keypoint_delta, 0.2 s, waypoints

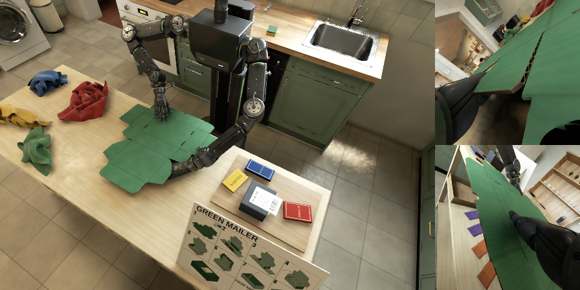R -248 963 905, 4 98 -21, 19 -21 -96, 24, tips 46 87 63, 22 118 84, 4 129 86, -15 122 82, -34 103 72. L -150 981 530, -29 96 -6, 94 29 19, 24, tips 47 -87 62, 22 -121 81, 4 -128 88, -15 -122 82, -34 -104 70. Base. Camera 1769, 4 81 59, 100 -5 0

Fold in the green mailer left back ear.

R499530507499497492497503512t500500500i500502497m500499500r500500500l500500500 L501500499504501502495499500t500500500i500500501m500498496l500500500 B500500500
